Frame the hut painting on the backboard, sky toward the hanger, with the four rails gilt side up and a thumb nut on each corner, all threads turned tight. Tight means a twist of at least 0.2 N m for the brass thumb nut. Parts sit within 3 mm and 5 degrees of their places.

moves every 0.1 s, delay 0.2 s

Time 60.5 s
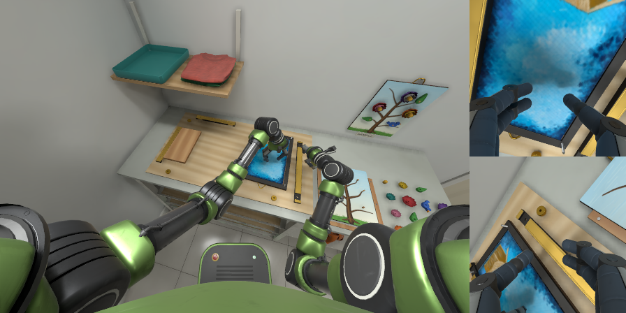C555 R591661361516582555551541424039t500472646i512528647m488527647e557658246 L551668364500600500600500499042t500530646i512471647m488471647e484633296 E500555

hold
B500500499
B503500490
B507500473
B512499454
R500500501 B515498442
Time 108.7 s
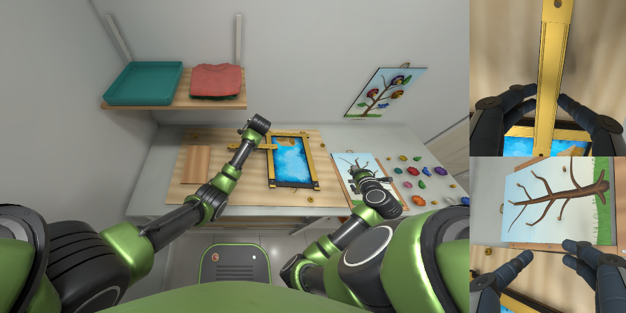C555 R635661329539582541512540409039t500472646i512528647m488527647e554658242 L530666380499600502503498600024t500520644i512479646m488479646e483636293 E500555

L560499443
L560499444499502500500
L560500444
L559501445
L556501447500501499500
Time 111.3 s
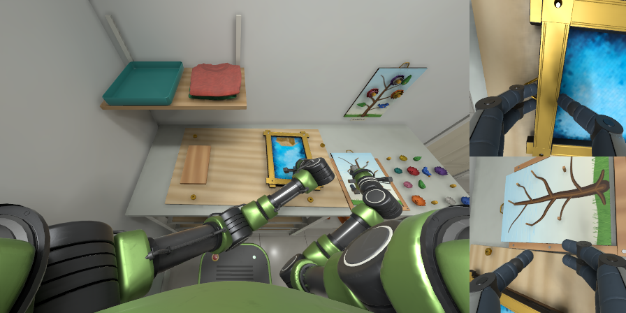C555 R635661329539582542512540409039t500472646i512528647m488527647e553658242 L573674333500600500506500600024t500520644i512480646m488479646e499636274 E500555

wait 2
L499502499
L499504499
L499505499
L499504499
hold
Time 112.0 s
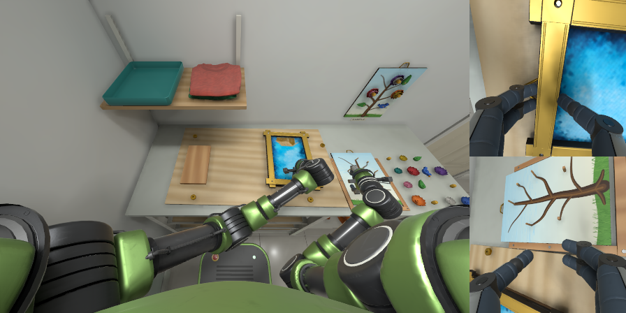C555 R635661329539582542512540409039t500472646i512528647m488527647e553658242 L573675333500600500506500600024t500520644i512480646m488479646e498636274 E500555

hold
L499500499501500500500
hold
L499499499
hold
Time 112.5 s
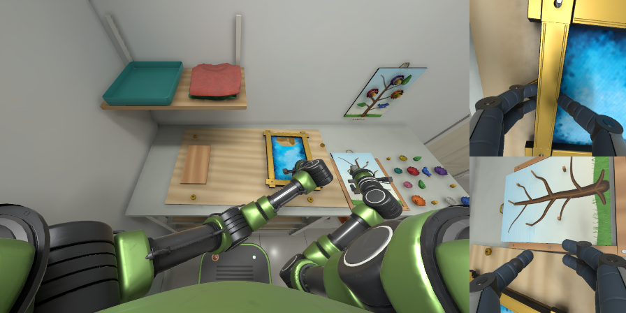C555 R635661329539582542512540409039t500472646i512528647m488527647e553658242 L573676333500600500506500600024t500521644i512480646m488480646e498636274 E500555

R499499500t500502500i500498500m500499500 Lt500485495i500515495m500514495
R499500507499499501500t500501500 Lt500495499i500505499m500505499
R498501518497497503500 Lt500501500i500499500m500499500
R497503536493495506500 L499498499t500502500i500498500m500498500
R496505553491492509500 L499496500t500502500i500497500m500497500
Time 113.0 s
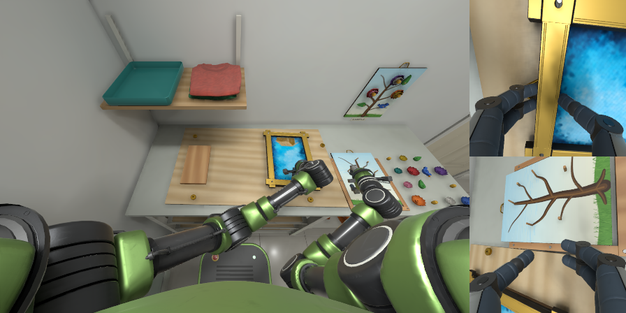C555 R635661331538583541512540409037t500473646i512526647m488527647e555658243 L573676333500600500506500600026t500522645i512479646m488479646e498636274 E500555

R495506566492491507500 L499489500t500503500i500496500m500496500
R494507573496491505500 L497481501500500499500
R493507576499491502500 L484475505504498494500t500503500i500497500m500497500
R492507578500491502500 L467474511509496487500i500498500
R492507579494492505500 L446480518515493481500t500502500
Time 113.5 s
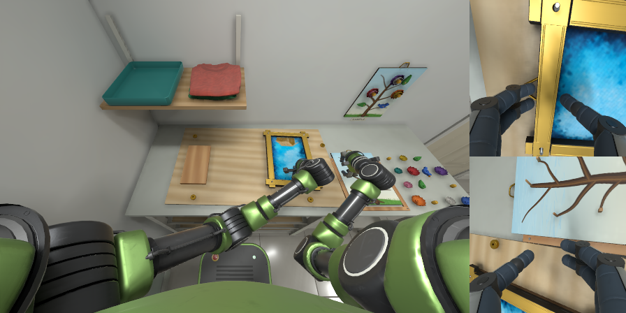C555 R633664355527589537519533407036t500473646i512526647m488527647e569656259 L572671333501600501506499600035t500526645i512474647m488474646e498637273 E500555

R493507579487493509500 L432486524519490478500i500499500m500499500
R494506576479494513500 L427491526519489479500
R495506571474495515500 L428493526518489482500
R496503559473496515500 L428493526515488487500
R496501546476497513500 L427493527511488491500
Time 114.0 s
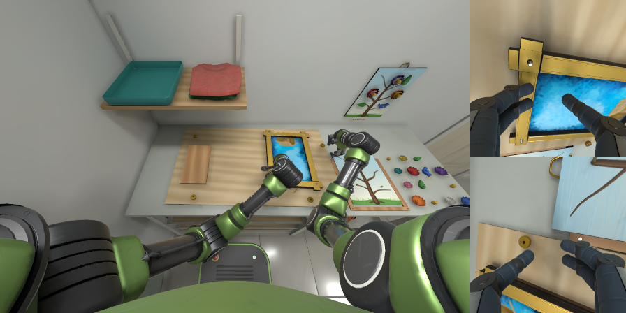C555 R631668385512597522525518405036t500473646i512526647m488526647e584643286 L550666343525594524491478597038t500528645i512473647m488473646e474651265 E500555

R496500529483498509500 L424492529506486497500
R497499515 L422492531501486501500
R498499505 L421492532500485502500
L421493531503484500500
L422493530507484498500
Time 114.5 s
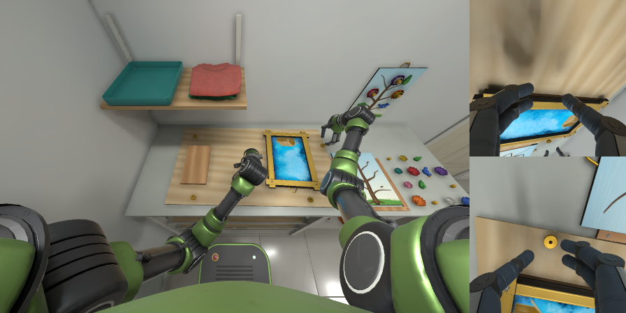C555 R630669397500600500526500404036t500473646i512526647m488526647e592625305 L522663355525590536473471592038t500528645i512473647m488473646e461656260 E500555

L423494529511484497500
L433494526512486497500
L447496520511489497500
L466497513508493498500
L481498506
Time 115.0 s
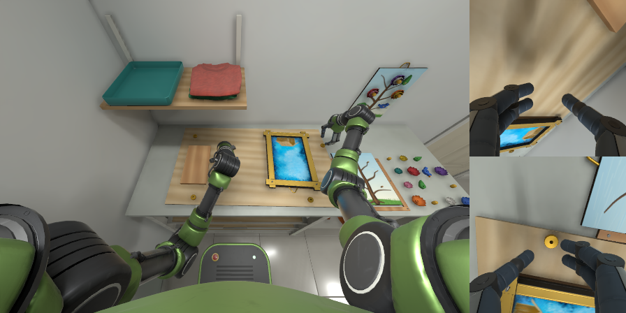C555 R630669397500600500526500404036t500473646i512526647m488526647e592625305 L494661366520584550455462581038t500528645i512473647m488473646e453657256 E500555

L491499502502498500500
hold
hold
hold
R499500499
R500511497500499500500
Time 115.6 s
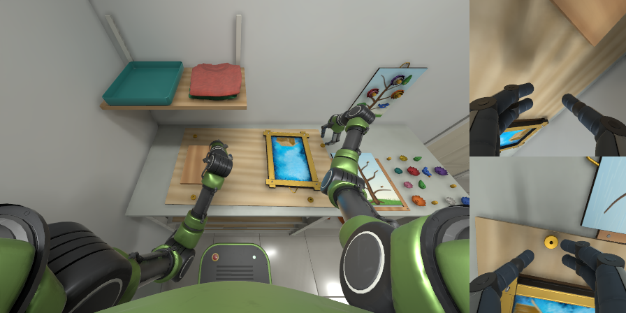C555 R630669397500600500526500404036t500473646i512526647m488526647e592625305 L489661368519582554452460578038t500528645i512473647m488473646e451658254 E500555

R501523496 L500499499
R501527495
R500524496
R499517498
R499511499
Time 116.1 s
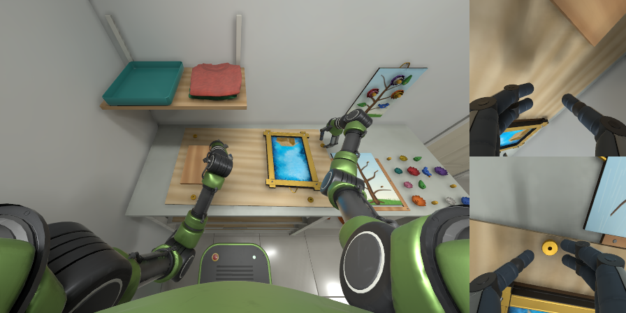C555 R631676396500600499527500404036t500473646i512526647m488526647e592626304 L490660368519582554452460578038t500528645i512473647m488473646e451658254 E500555

R499506499
hold
hold
Rt500505500i500495500m500495500
Rt500512500i500488500m500488500
Rt500509497i500493498m500493498
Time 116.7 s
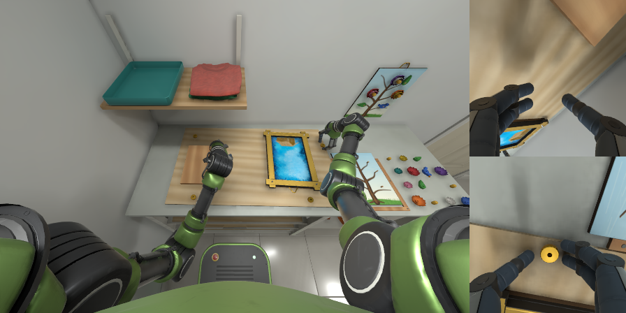C555 R631679396500600500527500404036t500473646i512526647m488526647e592627304 L490660368519582554452460578038t500528645i512473647m488473647e451658255 E500555

Rt500518493i500486495m500486495
Rt500523489i500481493m500482493
Rt500520491
Rt500518493i500482494
hold
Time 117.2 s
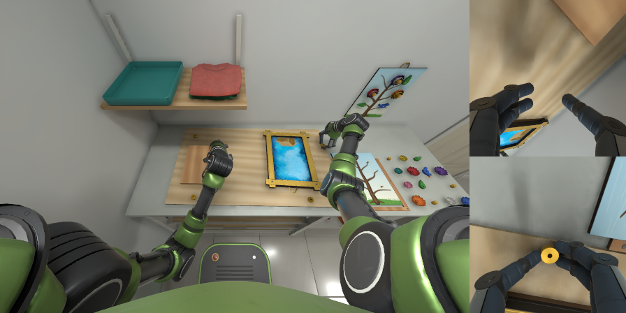C555 R631679396500600500527500404015t500484643i512517645m488517645e592627304 L490660368519582554452460578038t500528645i512473647m488473646e451658254 E500555

hold
R499491499
R498481498501500500500
R496471491504499498500
R492465481507499496500
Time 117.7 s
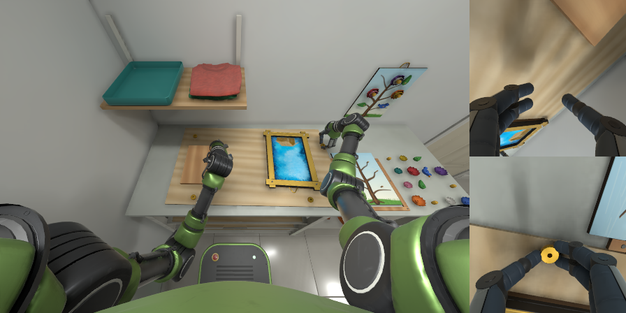C555 R631679396500600499527499404015t500484644i512517646m488516645e592627304 L490660368519582554452460578038t500528645i512473647m488473647e451658254 E500555

R486469464512499494500
R480475449517499492500
R475481436521499490500
R471483428524499487500
R469484424525500486500
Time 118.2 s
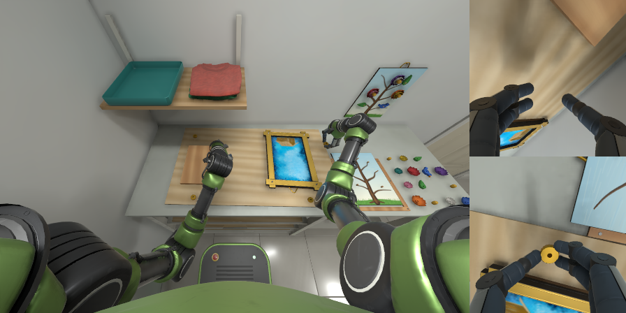C555 R627668386507599513529511405015t500484644i512517646m488516645e584643288 L490660368519582554452460578038t500528645i512473647m488473646e451658254 E500555

R469484422525500486500
R472485431523500487500
R478487445518500490500
R485491464512500493500
hold
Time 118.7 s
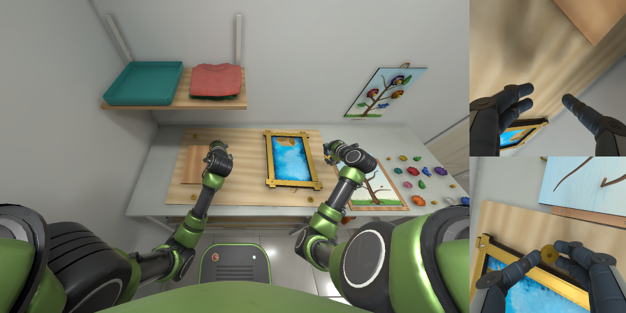C555 R617662359523587544533535413015t500484644i512517646m488516645e563658253 L490660368519582554452460578038t500528645i512473647m488473646e452658255 E500555

hold
R499499497
hold
hold
hold
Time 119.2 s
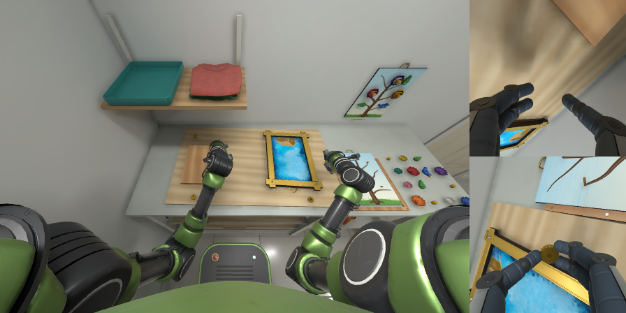C555 R614660353527582550535540415015t500484644i512517646m488516645e559658247 L490660369519582554452460578038t500528645i512473647m488473646e452658255 E500555

hold
B500498496
B499492485
B498483470
B497475456
B497468444
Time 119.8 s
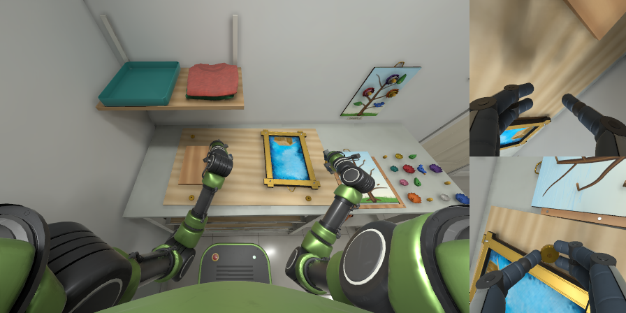C555 R615660353527582550535540415015t500484644i512517646m488516645e561658247 L491661368519582554452460578038t500528645i512473647m488473647e453658255 E500555

B496462434
Ri500482492 B495459427
B494458425
B494459425
B494460429
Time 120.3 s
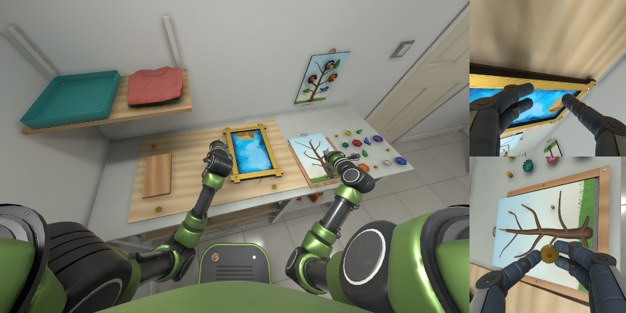C556 R614661352527582550535540415015t500484644i512516646m488516645e558658246 L490661368519582554452460578038t500528645i512473647m488473646e451658254 E500555

B495464435
B496470446
B498477458
B499485472
B499493487
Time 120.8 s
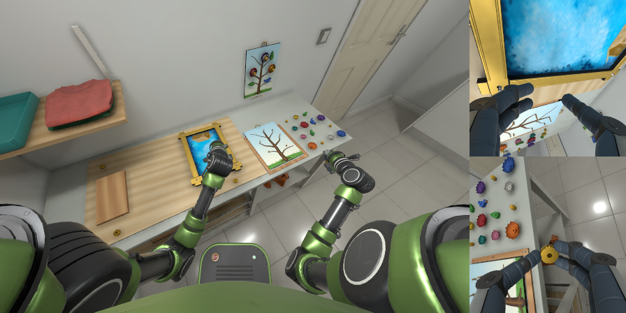C555 R613661353526582550535540415015t500484644i512516646m488516645e557658247 L489660369518582554452459578038t500528645i512473647m488473646e450658255 E500555

hold
hold
hold
hold
hold
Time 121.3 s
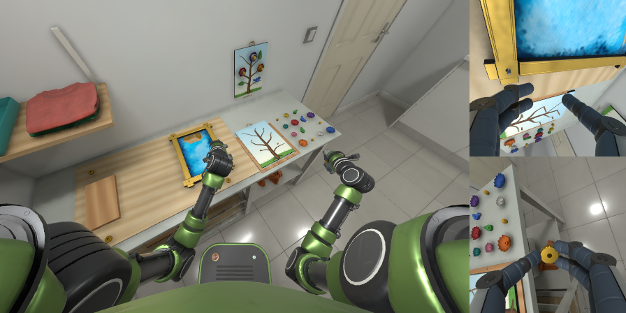C555 R614660353527582550535540415015t500484644i512516646m488516645e559658247 L490660369519582554452460578038t500528645i512473647m488473646e452658255 E500555

hold
hold
hold
L490499498499498500500t500499500i500502500m500501500
L479499497498496501500t500495499i500504499m500504499
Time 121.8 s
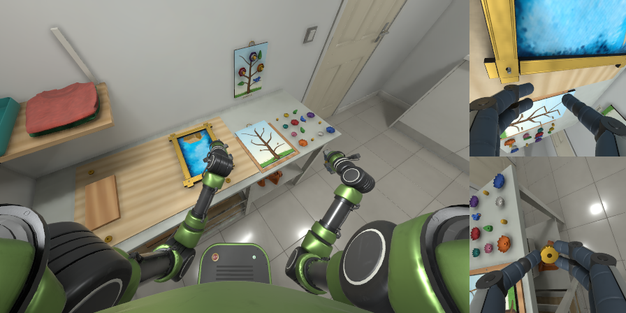C555 R614660353527582550535540415015t500484644i512516646m488516645e559658247 L490660369519582554452460578038t500528645i512473647m488473646e452658255 E500555

L459499495497492502500t500499500i500501500m500501500
L442499493496489502500
L428499492494485502500
L420499491494483502500
L417499490500482502500
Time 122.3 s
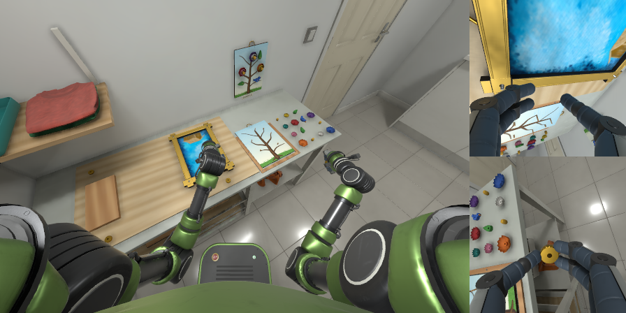C555 R614661353527582550535540415015t500484644i512516646m488516645e559658247 L474660367512585552445462574035t500527645i512474646m488474646e449658253 E500555

L416500490507482502500
L416501488514481502500
L416502488519481502500
L416502488520480503500
L417502488519480504500
